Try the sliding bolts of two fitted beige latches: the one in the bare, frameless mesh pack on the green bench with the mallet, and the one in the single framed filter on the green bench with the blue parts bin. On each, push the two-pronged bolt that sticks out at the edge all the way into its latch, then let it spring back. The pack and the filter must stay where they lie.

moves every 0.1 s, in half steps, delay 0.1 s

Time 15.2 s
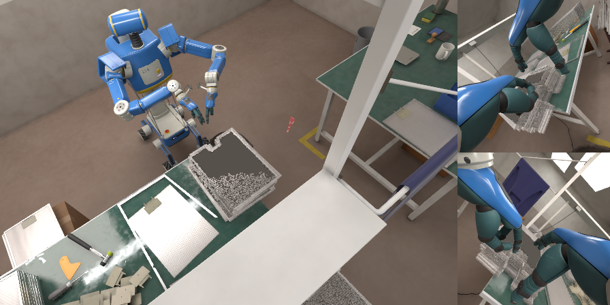C556 R427810526526591467556458428096t515488623i521606624m504606625e325796540 L444820540499597474504526597000t533422595i529390622m505460563e458799658

B500566501
B500570500
B500573500
B500574501
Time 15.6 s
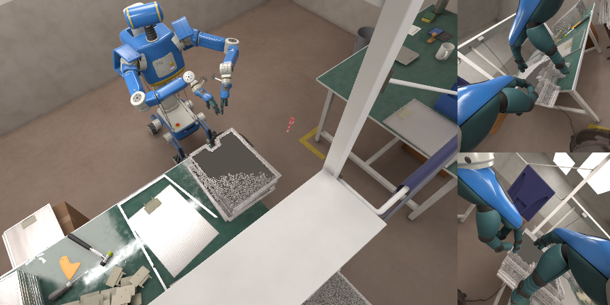C556 R450810544526591467556458428096t515488623i521606624m504606625e348796558 L467820557499597474504526597000t533422595i529390622m505460563e481799675

B500575501
B500575501
B500575501
B500574501
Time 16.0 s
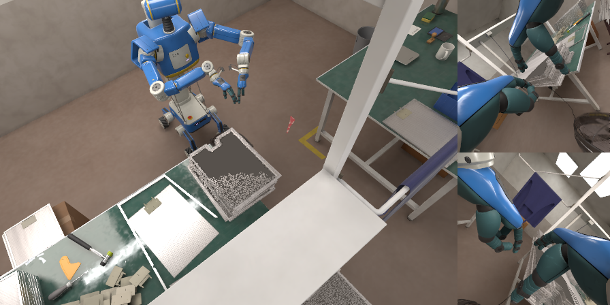C556 R475810563526591467556458428096t515488623i521606624m504606625e373796577 L492820577499597474504526596000t533422595i529390622m505460563e506799695

B500573501
B500570501
B500569500
B500564500
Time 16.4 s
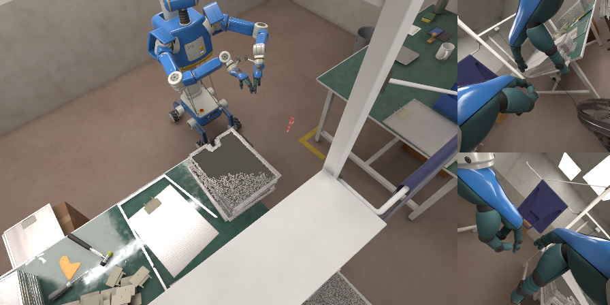C556 R500810582526591467556458429096t515488623i521606624m504606625e397796595 L517820595499597474504526596000t533422595i529390622m505460563e530799713

B500561501
B500556501
B500551500
B499545500
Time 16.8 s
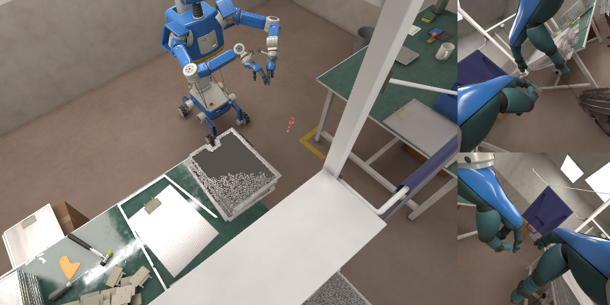C556 R520810598526591467556458429096t515488623i521606624m504606625e416796609 L537820611499597474503526596000t533422595i529390622m505460563e549799728

B499539501
B500532501
B501526500
B500520500
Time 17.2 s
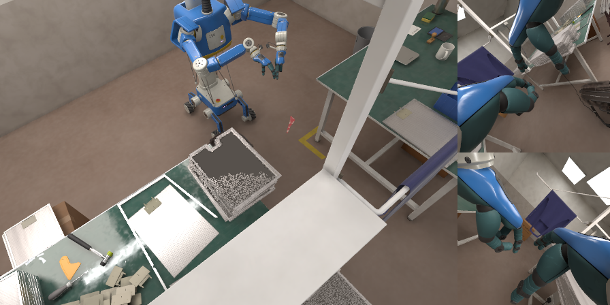C556 R533810608526591467556458429096t515488623i521606624m504606625e427796618 L549820621499597474503526596000t533422595i529390622m505460563e560799737

B500513500
hold
B502503500
B505505500
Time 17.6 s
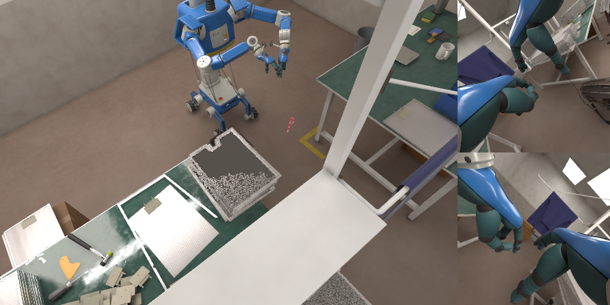C556 R536810610526591467556458429096t515488623i521606624m504606625e430796620 L553820624499597474503526596000t533422595i529390622m505460563e563799739

B510510499
B515514499
B519519499
B523524499
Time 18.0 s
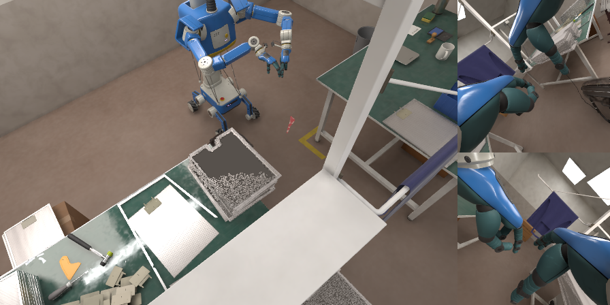C556 R542810608526591467556458429096t515488623i521606624m504606625e438796619 L558820622499597474504526597000t533422595i529390622m505460563e571799738

B527528498
B531531498
B535534498
B538538498
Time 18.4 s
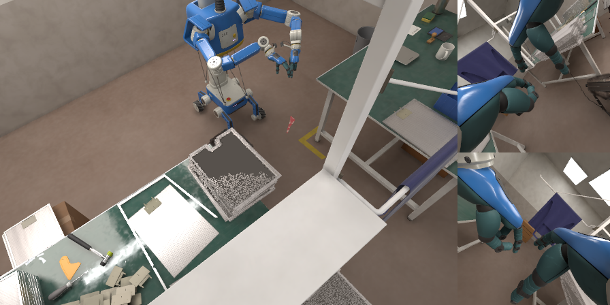C556 R558810606526591467556458428096t515488623i521606624m504606625e455796617 L575820619499597474504526596000t533422595i529390622m505460563e589799735

B541541498
B544544497
B546545497
B549549497
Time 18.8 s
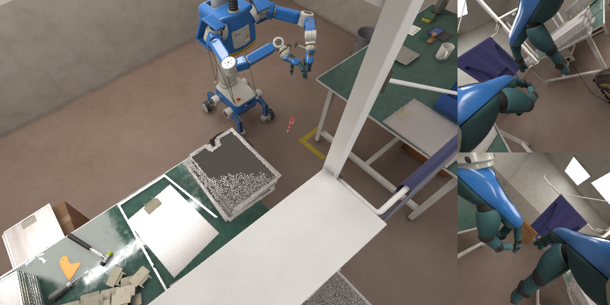C556 R582810602526591467555458428096t515488623i521606624m504606625e480796613 L599820615499597474505526596000t533422595i529390622m505460563e614799730

B550550497
B551552497
B552552497
B553553497
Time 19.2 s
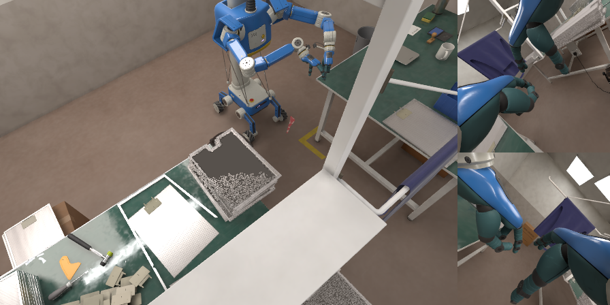C556 R611810597525591467555458427096t515488623i521606624m504606625e509796609 L628820610498597474506526596000t533422595i529390622m505460563e644799725

B554554497
B554554497
B554553497
B552552497
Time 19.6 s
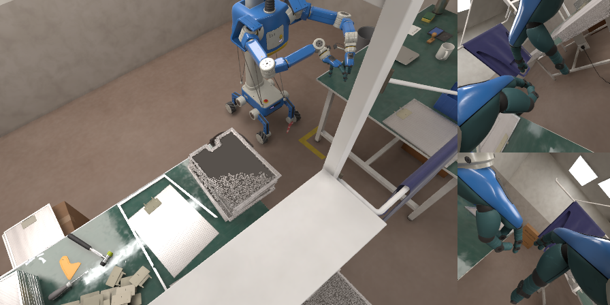C556 R641810591525591467554458427096t515488623i521606624m504606625e539796604 L658820604498597474506526596000t533422595i529390622m505460563e676799718

B552552497
B550551497
B549549497
B546546498
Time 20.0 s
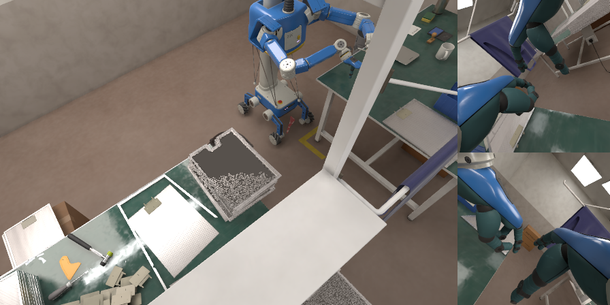C556 R670810585525591466553458427096t515488623i521606624m504606625e568796599 L687820598498597474507526596000t533422595i529390622m505460563e706799712

B544544498
B540540498
B537537497
B534534498
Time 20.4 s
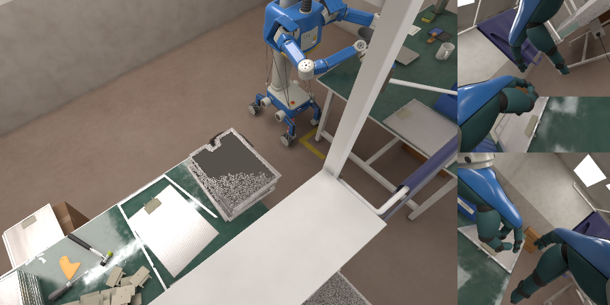C556 R695810580524591466553458426096t515488623i521606624m504606625e591796595 L712820593498597474508526596000t533422595i529390622m505460563e730799707

B531531498
B527527499
B523523499
B518519499
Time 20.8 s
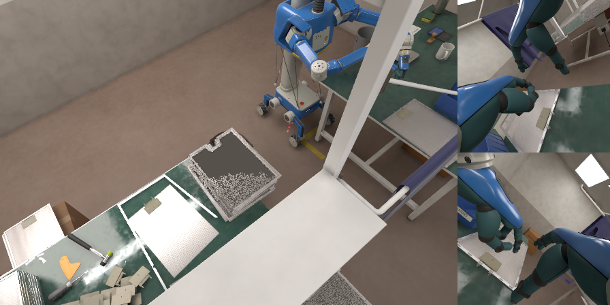C556 R711810576524591466553458426096t515488623i521606624m504606625e607796592 L729820589498597474508526596000t533422595i529390622m505460563e746799704

B514514499
B510510499
B506505500
hold
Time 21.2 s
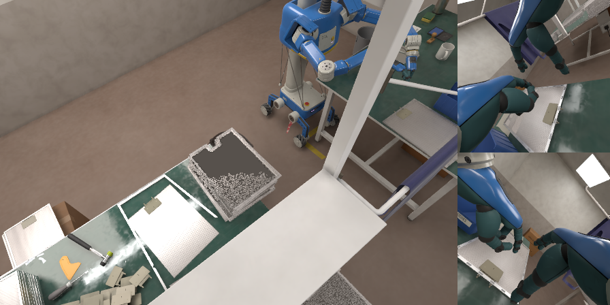C556 R718810575524591466552458426096t515488623i521606624m504606625e613796591 L736820587497597474509526596000t533422595i529390622m505460563e752799702

hold
hold
hold
hold
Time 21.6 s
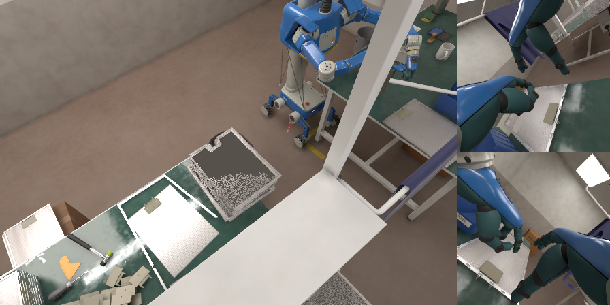C556 R718810575524591466552458426096t515488623i521606624m504606625e613796591 L736820587498597474509526596000t533422595i529390622m505460563e752799702

R507508491e502492500 L507508491
R514522480e502488500 L515520478
R522542467e508498503 L525540461
R531558456e517512508 L538556449
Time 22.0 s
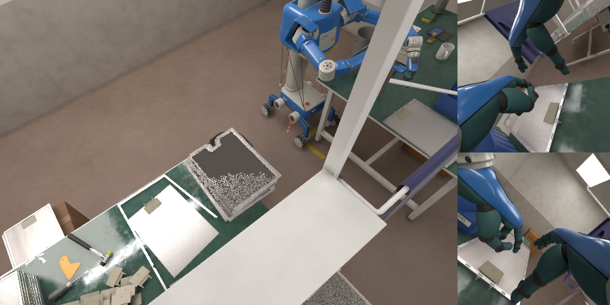C556 R720813572524591466552458426096t515488623i521606624m504606625e614794591 L738823584498597474509526596000t533422595i529390622m505460563e751801699

R534570452e521510510 L542570445
R534576452e530514513 L544574444
R533580458e530512515 L538578449
R528580462e534512516 L535580454
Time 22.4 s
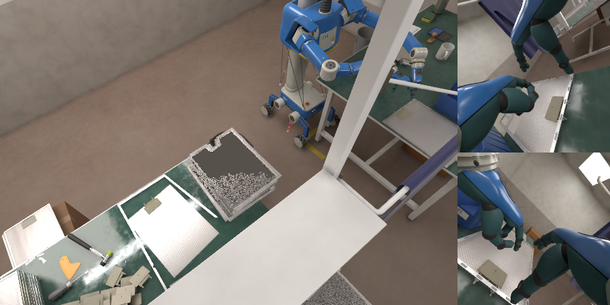C556 R728828563524591466552459426096t515488623i521606624m504606625e619797593 L747838573497597475509526596000t533422595i529390622m505460563e745807689

R524582467498502498500e536504518 L529584460
R519580474e530512519 L524582467
R512564482e528516517 L517568478
R505544491e520508512 L508546487
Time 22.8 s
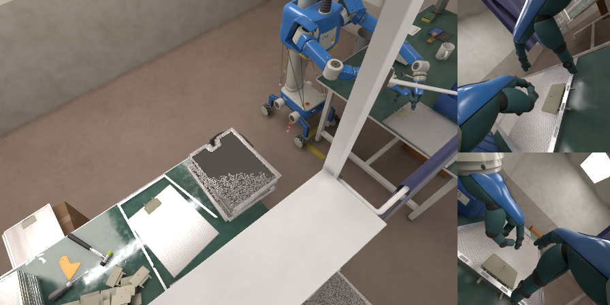C556 R733845556524591465552458425096t515488623i521606624m504606625e625799597 L753855565497597474509526596000t533422595i529390622m505460563e736812679

R500520498e511498507 L502520496
hold
R498496502
hold
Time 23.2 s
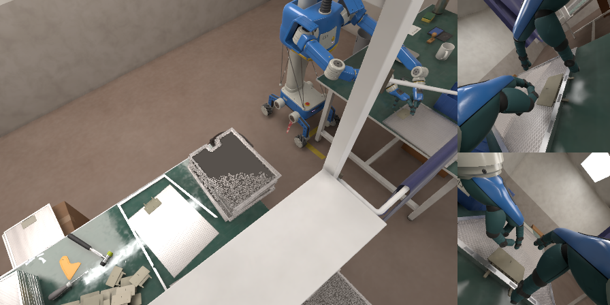C556 R733849555524591465551458426096t515488623i521606624m504606625e626798597 L754860564498597474509526596000t533422595i529390622m505460563e734813677

hold
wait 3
L498494504
hold
hold
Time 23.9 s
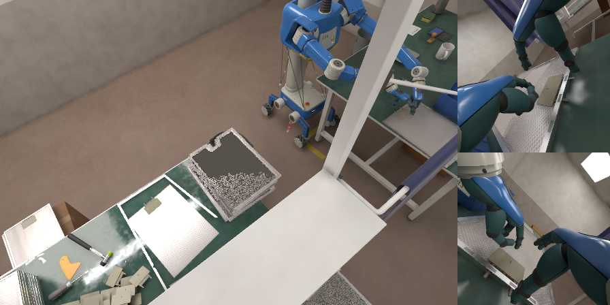C556 R734849555524591465551458425096t515488623i521606624m504606625e626798597 L754859564498597474509526596000t533422595i529390622m505460563e734813678

hold
R498502500 L496502502
R498510498 L496510502
R498516498 L496518502
R498518498 L496520502
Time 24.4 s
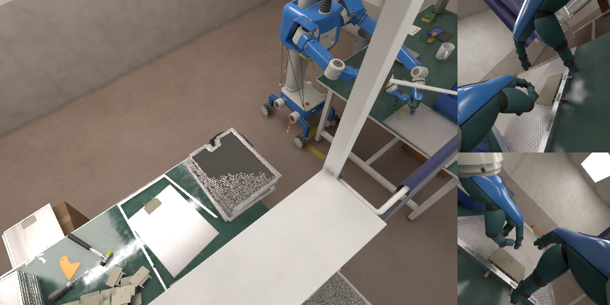C556 R733851555524591465552458425096t515488623i521606624m504606625e627800598 L754861564498597474509526596000t533422595i529390622m505460563e733814677

R498516500 L496522502
R498514500e509502505 L494522503
R500506498e511494505 L496520502
R502500496e511490505 L497520504i500501500
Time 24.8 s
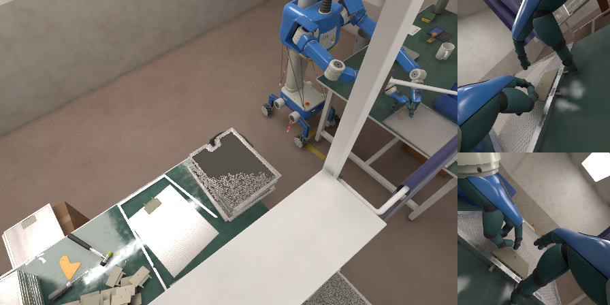C556 R733855555524591465552458426096t515488623i521606624m504606625e628800598 L754865564498596473509527596000t533422595i528388621m505460563e732816677

R503500494 L496518502
R505502491 Li500504501
R505502491
R503502492 Li500506502
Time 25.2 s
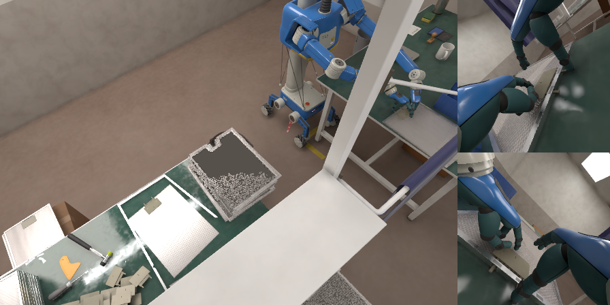C556 R734855554524590465551457426096t515488623i521606624m504606625e629799599 L754866564497596472508528595000t533422595i529386620m505460563e732817677

R503502492
R505502491 Li501506502
R505502491
R505502489t501503501
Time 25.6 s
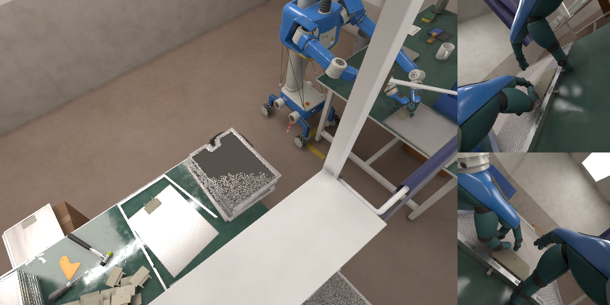C556 R735855553524591465552458425096t514485622i521606624m504606625e631800600 L754866564497596472508529595000t533422595i529386619m505460563e732817677

R503502490t501504502 Li500509504
R503502490t501506502
R505502489 Li500510504
R505502489t501508503
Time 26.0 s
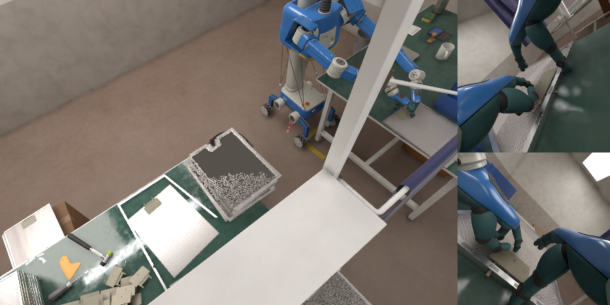C556 R736855551524591465552458425096t515484621i521606624m504606625e632800601 L754866564497596471508529595000t533422595i529387620m505460563e732817677

Rt501509503 L496514502i500510504
Rt501510503 Li500510504
Li500511504
Rt501511504
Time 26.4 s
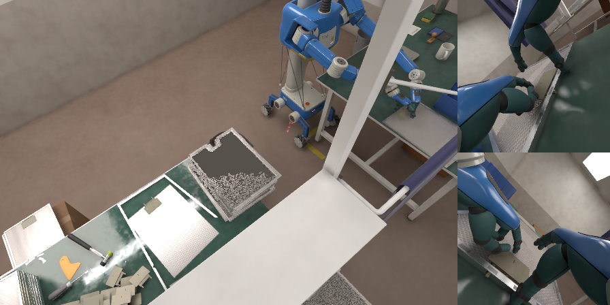C556 R736855551524591466552458425096t515484622i521606624m504606625e632800601 L754866564497596471508529595000t533422595i529388621m505460563e732817677

Rt501512504
R498502498 Li500512504
R493502505t502513504
R489500511 L496514502i500512504
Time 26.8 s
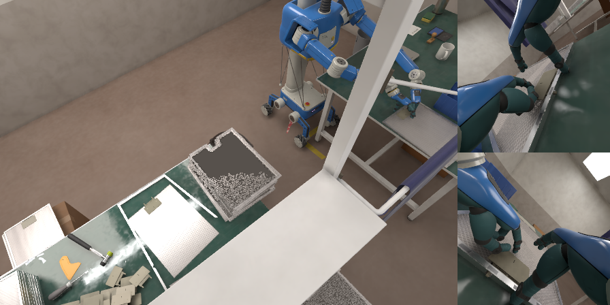C556 R736855551524591466552458425096t515487623i521606624m504606625e631800601 L754866564497596471508529595000t533422595i529388621m505460563e732817677

R488498514t502510503 L496512502i500513504
R487496512 L496508502
R489494511 L498504500
R491488509500500500500t500502501 L498498496
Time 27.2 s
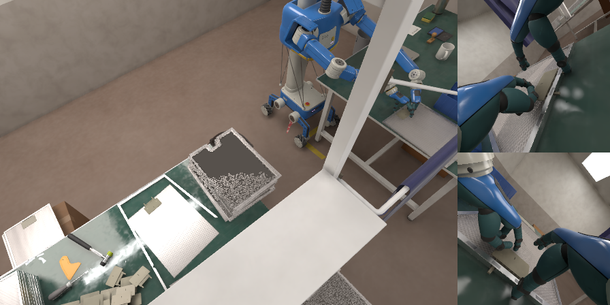C556 R734854554524591465552458425096t516495625i521606624m504606625e628799598 L754865564497596471508529595000t533422595i529390621m505460563e732816677

R495480507t499497499 L496490497i500511503
R497470504t499493498 L496476498
R497458504t499493498 L496460502
R493436509t499494498 L493434509i500505501
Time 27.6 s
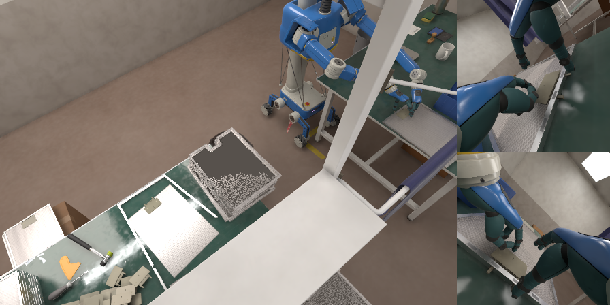C556 R733850555524591465552458425096t516492624i521606624m504606625e627795597 L754863563497596474508527596000t533422595i529400624m505460563e732813676

R486414520 L485408522i500492498
R474404533 L476396537i500489497
R466406548 L466400552e556466560
R459418561 L457414564i500495498
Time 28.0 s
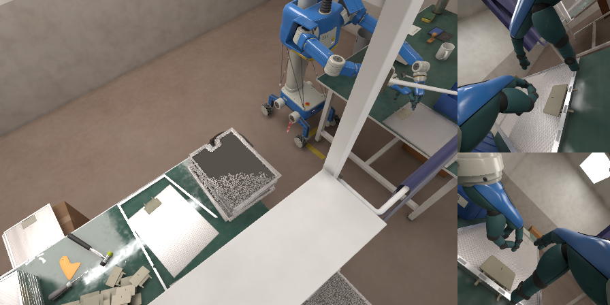C556 R730834560524591465552458426096t515488623i521606624m504606625e621785593 L751845567498597474509526596000t533422595i529393623m505460563e742808686

R452430568 L451426574
R452448566 L450442572
R460462555 L459458559
R474480535 L473476540
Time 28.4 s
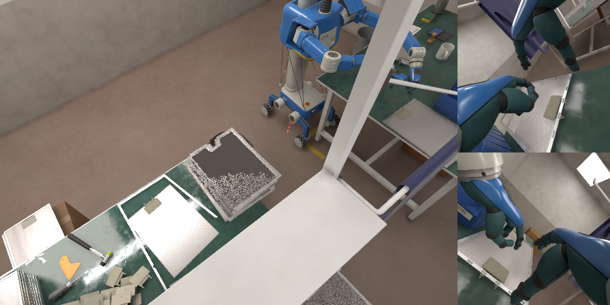C556 R721821573524590465552457426096t515488623i521606624m504606625e614777591 L741832581498596474509526596000t533422595i529390621m505460563e751804699

R488492516
hold
L498498500
hold
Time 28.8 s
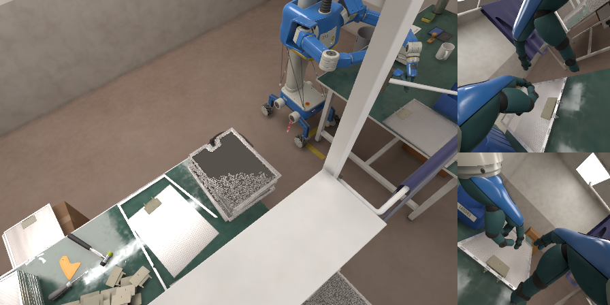C556 R719820576524591465552458425096t515488623i521606624m504606625e613776591 L739830584498597474509526596000t533422595i529390621m505460563e751804701

hold
hold
R498496500
hold
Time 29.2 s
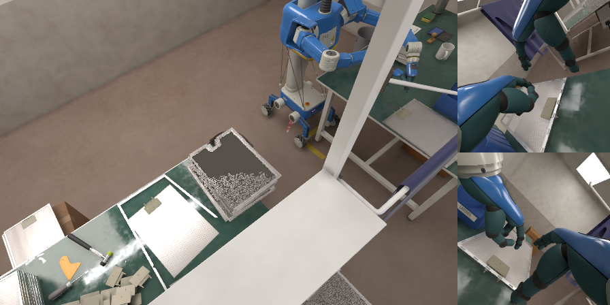C556 R719820576524591465552458425096t515488623i521606624m504606625e613776591 L739830585498597474509526596000t533422595i529390621m505460563e751804701

hold
hold
hold
hold
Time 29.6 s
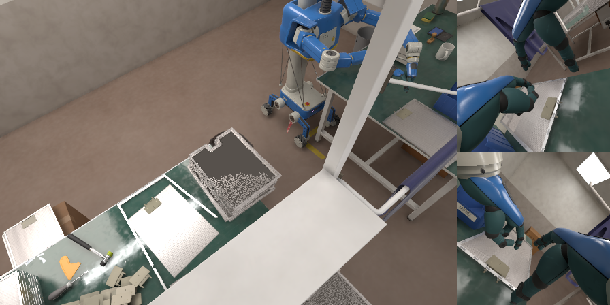C556 R719820576524591465552458425096t515488623i521606624m504606625e613776591 L739830585498597474509526596000t533422595i529390621m505460563e751804701

hold
hold
hold
hold
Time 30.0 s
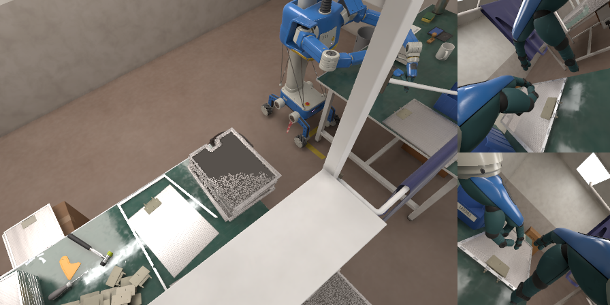C556 R719820576524591465552458425096t515488623i521606624m504606625e613776591 L739830585498597474509526596000t533422595i529390621m505460563e751804701

done
